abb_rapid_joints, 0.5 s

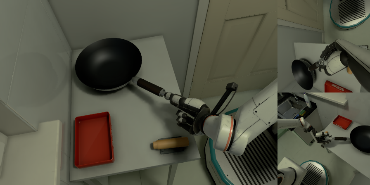R joints -6 18 118 145 -70 106, 552 -183 933, 46 -85 -25, -52 -3 -86, 32, tips 22 40 177, 34 93 178, 9 94 178, -14 57 94, -30 56 85. Torso joints 465. Base. Camera 753 179 1611, -12 -53 -84, -94 33 -8
MoveAbsJ [-6.2,18.5,118.2,145.0,-69.9,106.1], vmax, fine, tool0;
g_MoveTo 31.8;
Set_thumb [21.6,40.5,176.9];
Set_index [33.5,93.2,177.9];
Set_middle [9.4,94.0,177.6];
Set_ring [-14.3,56.9,93.7];
Set_little [-30.1,55.8,84.8];
Set_torso [465.2];
Set_base [0.0,0.0,0.0];

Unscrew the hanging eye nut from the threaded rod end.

MoveAbsJ [1.3,7.3,128.6,130.7,-39.6,121.3], vmax, fine, tool0;
g_MoveTo 13.6;
Set_thumb [21.8,50.8,176.9];
Set_index [33.5,84.7,177.9];
Set_middle [9.4,84.0,177.7];
Set_ring [-14.5,57.6,93.1];
Set_little [-29.6,55.8,84.9];
